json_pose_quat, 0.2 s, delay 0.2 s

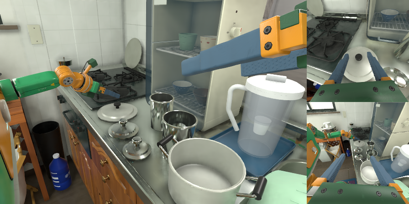R 355 -133 1211, 17 90 -41, 97 -23 -10, 80. L 460 440 955, 79 28 -55, 34 -94 1, 58. Camera 159 -257 1265, 55 72 -42, 80 -59 2
{"right": {"position": [0.355, -0.133, 1.211], "rotation": [0.370, -0.675, -0.497, -0.400], "gripper": 0.080}, "left": {"position": [0.460, 0.440, 0.955], "rotation": [0.080, -0.866, -0.153, -0.469], "gripper": 0.058}}

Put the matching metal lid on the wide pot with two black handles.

{"right": {"position": [0.356, -0.133, 1.210]}, "left": {"position": [0.467, 0.444, 0.944], "rotation": [0.082, -0.866, -0.157, -0.468]}}
